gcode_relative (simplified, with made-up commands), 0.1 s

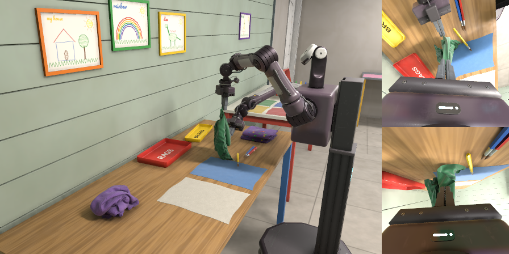R 489 63 878, 1 84 -55, -100 1 0, 2. L 495 123 1065, 0 1 -100, -90 43 0, 2. Base. Camera -196 1641 1486, 49 -82 -31, -86 -51 0

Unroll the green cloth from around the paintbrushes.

T1 G91 G1 X1.8 Y-6.9 Z4.4 A-0.9 B0.0 C0.0 S0.0
T2 G91 G1 X0.8 Y-0.2 Z0.9 A0.1 B0.1 C4.0 S0.0
